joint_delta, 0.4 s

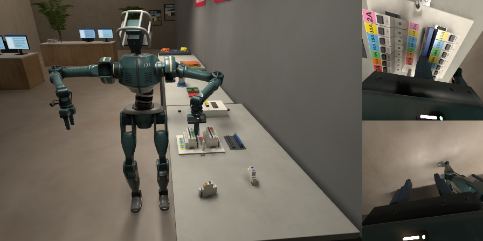R joints 109 91 -120 120 -96 81 -61, 330 -413 146, -1 -1 -100, -100 0 1, 58. L joints 58 74 -76 112 -104 78 39, 381 356 86, 0 0 -100, 1 -100 0, 0. Torso joints 487. Base. Camera 1630 164 752, -90 7 -42, 8 100 0

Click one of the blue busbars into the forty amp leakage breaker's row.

R500492500497503500504500 L481486490476486476493500 T499 B500500500
